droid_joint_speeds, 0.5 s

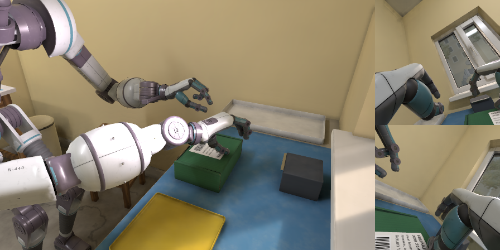R joints 91 22 -76 89 25 -18 39, 836 214 113, 40 50 -77, 48 60 64, 57, tips 22 20 153, 30 97 155, 6 97 155. L joints 20 40 -4 131 -35 -39 78, 682 342 167, 86 2 -50, -49 -23 -84, 4, tips 22 -41 153, 24 -75 155, 9 -54 93. Torso joints 393. Base. Camera 1018 -507 554, -39 80 -46, 90 44 1

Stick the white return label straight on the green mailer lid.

[-0.20, 0.13, 0.14, 0.35, -0.17, -0.19, 0.03, 0.45, -0.001, -0.001, 0.001, 0.000, 0.000, 0.000, 0.000, 0.000, 0.000, 0.00, 0.00, 0.00, 0.00, 0.00, 0.00, 0.00, 0.97, 0.000, 0.000, 0.000, 0.000, 0.000, 0.000, 0.000, 0.000, 0.000, 0.000, 0.000, 0.000, 0.000]
